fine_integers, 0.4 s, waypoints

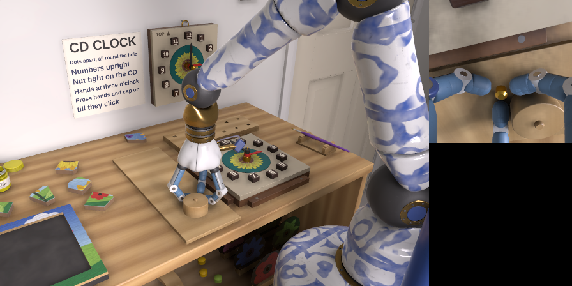R 386 188 7, 0 1 -100, -73 68 0, 23, tips 0 -20 132, 17 10 133, -17 10 133. Base. Camera -166 559 489, 71 -53 -46, -58 -81 3
38642,18841,749,-12530,28750,120,2342,0,-1957,13235,1698,951,13254,-1732,1021,13256,0,0,0

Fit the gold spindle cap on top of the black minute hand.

38579,18858,629,-12513,28744,89,1807,0,-1651,13225,1318,783,13228,-1432,856,13244,0,15,2
